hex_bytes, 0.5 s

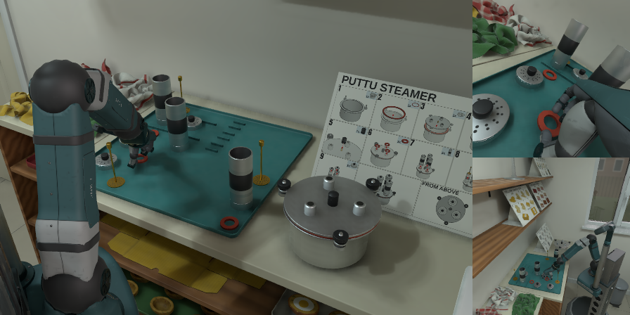R -282 769 1148, -23 97 12, 39 -2 92, 20, tips 16 21 107, 17 70 108, 6 43 70. Base. Camera 781, -1 56 83, 100 2 0

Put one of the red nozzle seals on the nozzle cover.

825805768800800800CF7800800800800800800800800800800800800
